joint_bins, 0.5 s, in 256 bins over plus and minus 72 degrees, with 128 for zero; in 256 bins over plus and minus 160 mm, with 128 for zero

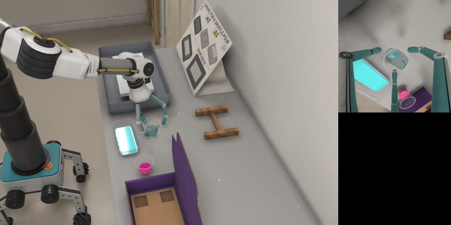R joints 69 45 -99 72 -113 57 -82, 610 -313 46, 22 -13 -97, 47 -86 22, 80, tips 0 -47 199, 40 23 199, -40 23 199. Torso joints 527. Base. Camera 491 -1323 1044, 14 73 -67, 98 -19 0

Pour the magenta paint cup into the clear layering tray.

132 131 128 135 128 132 130 119 128 128 128 128 128 128 128 128 128 128 128 128 128
